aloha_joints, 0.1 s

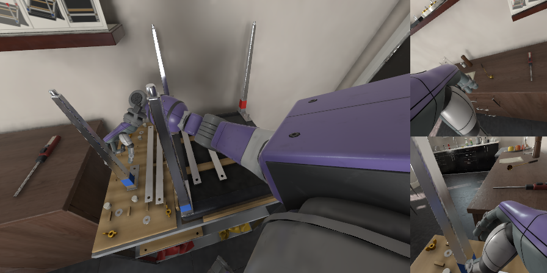R joints 82 24 -36 58 95 -88 -23, 552 -84 124, -54 39 -75, 58 81 0, 42, tips 15 18 124, 24 75 125, 7 76 125, -10 40 66. L joints 28 125 36 76 118 -89 8, 435 408 580, 0 0 -100, -100 0 0, 96, tips 15 12 123, 21 -106 124, 4 -106 125, -13 -107 122. Torso joints 382. Base. Head -50 45. Camera 154 -62 521, 45 -54 -71, -77 -64 0
[0.488, 2.187, 0.635, 1.331, 2.058, -1.553, 0.139, 1.00, 0.015, 0.012, 0.123, 0.021, -0.106, 0.124, 0.004, -0.106, 0.125, -0.013, -0.107, 0.122, 1.438, 0.413, -0.622, 1.016, 1.651, -1.535, -0.403, 0.44, 0.015, 0.018, 0.124, 0.024, 0.075, 0.125, 0.007, 0.076, 0.125, -0.010, 0.040, 0.066, 0.382, 0.000, 0.000, 0.000, -0.872, 0.787]

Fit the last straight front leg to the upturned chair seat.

[0.488, 2.187, 0.635, 1.331, 2.058, -1.553, 0.139, 1.00, 0.015, 0.012, 0.123, 0.021, -0.106, 0.124, 0.004, -0.106, 0.125, -0.013, -0.107, 0.122, 1.399, 0.425, -0.623, 1.095, 1.647, -1.523, -0.362, 0.44, 0.015, 0.018, 0.124, 0.024, 0.075, 0.125, 0.007, 0.076, 0.125, -0.010, 0.040, 0.065, 0.382, 0.000, 0.000, 0.000, -0.871, 0.787]
